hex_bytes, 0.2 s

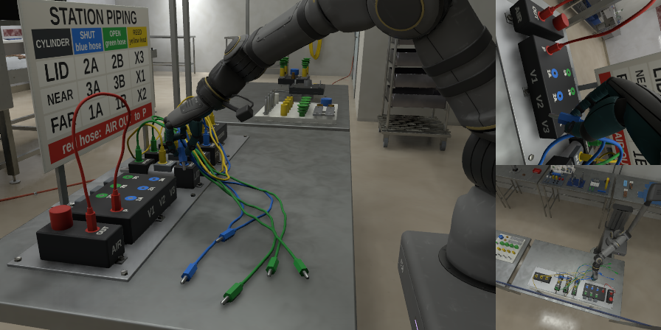R -125 235 795, -12 93 34, -97 -4 -23, 2, tips 10 29 105, 13 50 105, 5 38 53. Base. Camera 357, 0 31 95, 100 0 0

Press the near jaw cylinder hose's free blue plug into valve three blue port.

7538DF8738076F5785FFF80A8357EB80C7D27E6800800800800800800
